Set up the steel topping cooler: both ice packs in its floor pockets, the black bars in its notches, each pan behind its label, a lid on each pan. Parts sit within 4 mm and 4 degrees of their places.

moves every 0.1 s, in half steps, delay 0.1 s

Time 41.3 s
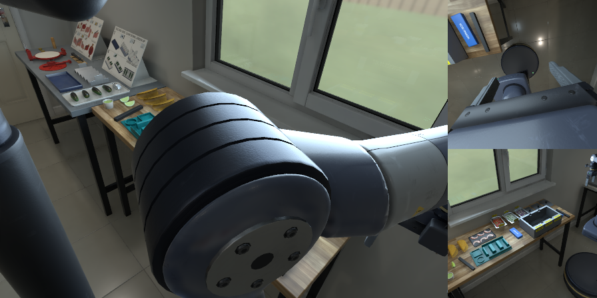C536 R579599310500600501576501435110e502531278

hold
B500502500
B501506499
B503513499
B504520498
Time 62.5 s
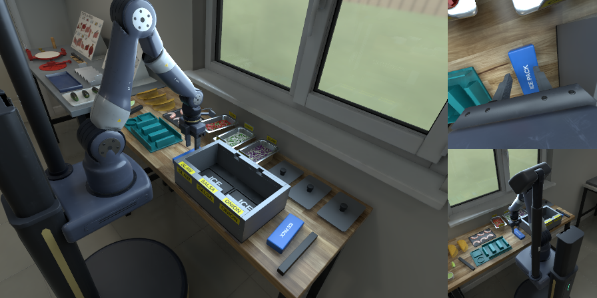C536 R477666477500600499569499427050e442538445

R491446479500498500500
R493460483
R498482490
R501496496
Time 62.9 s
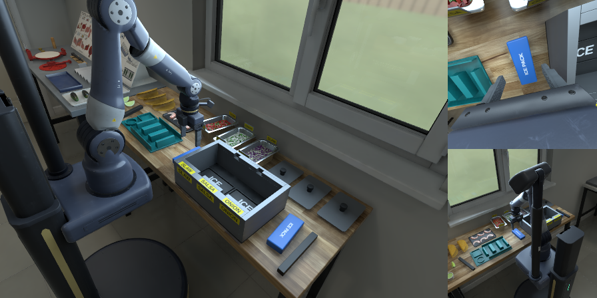C536 R475654472500600500570500428080e432533436

hold
hold
R500522498500500500496
R498544498
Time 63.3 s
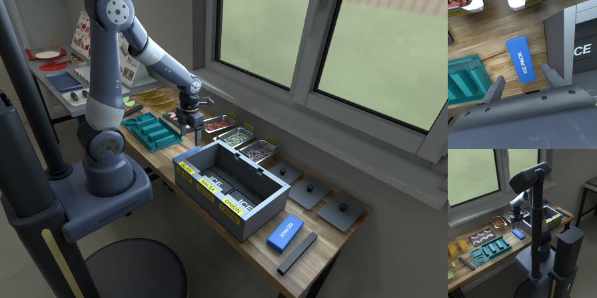C536 R476654472500600500570500428080e432533435

R497562496502502500500
R497570496
R499564496
R500550498
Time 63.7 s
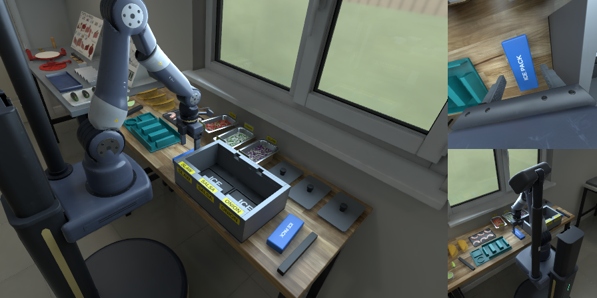C536 R475666472500600500569500427076e440537442

R498538498
R498526498
R500514498
hold
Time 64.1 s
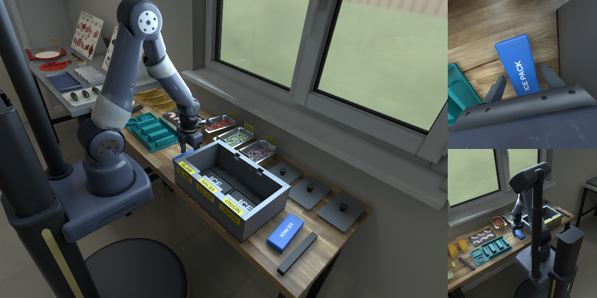C536 R475675471500600500569500427076e447541447

hold
R500500500500500500460
R500500500500500500460
R500500500500500500460
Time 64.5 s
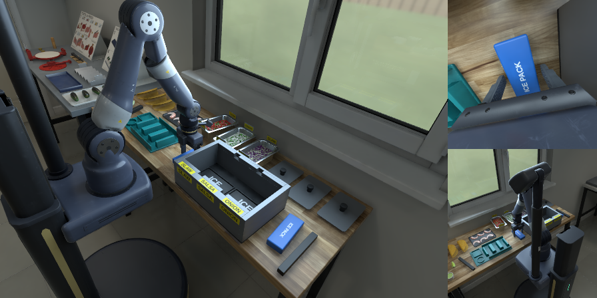C536 R475676471500600500569500427073e447541448

R500498498500500500460
R500500498500500500460
R500500498500500500490
R500500498500500500490
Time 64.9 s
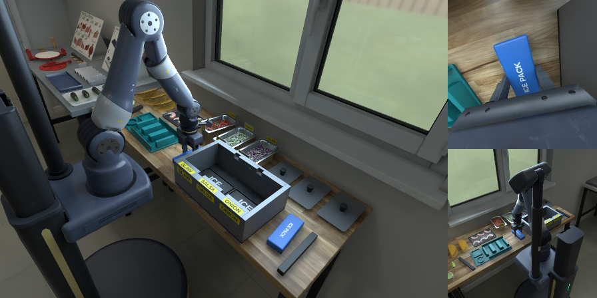C536 R475676471500600500569500427054e447541448

R500500498500500500490
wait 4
R500474500
R500444500
R502414498
R503396495500498500500
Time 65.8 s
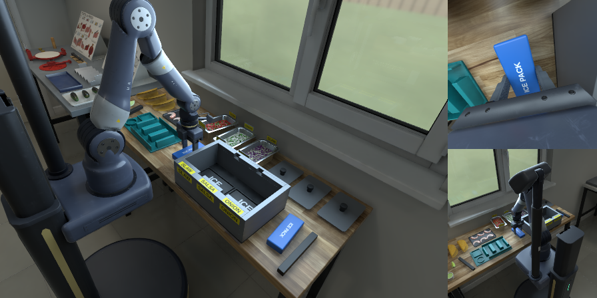C536 R475668471500600500569500428054e443538444

R514388484500490500500
R525396468498478500500
R542418449498464500500
R556446432498454500500
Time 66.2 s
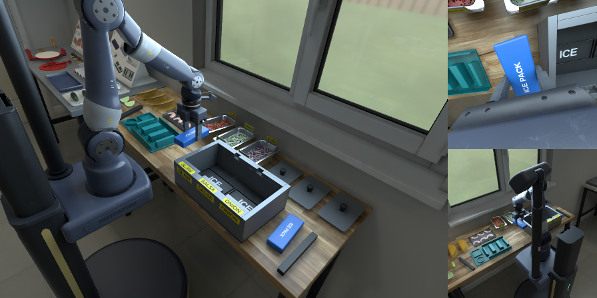C536 R479644467500600500577500437054e428532430

R563472425500450500500
R563492425500448500500
R561502425498446500500
R563504425498446500500
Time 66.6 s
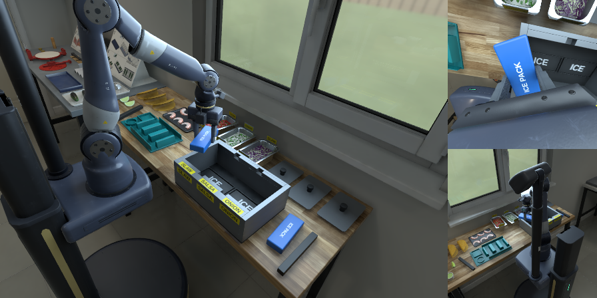C536 R493639451500600501596500470054e428531426

R563506425498448500500
R563506425498448500500
R563506425500446500500
R562506423500446500500
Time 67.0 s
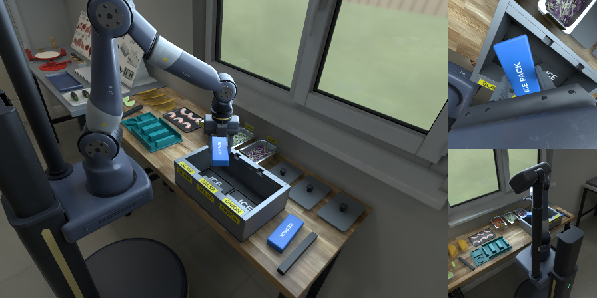C536 R506640435499600500599501510054e437533424

R561506423500448498500
R561506425500448498500
R560506430498450500500
R554506434498454500500
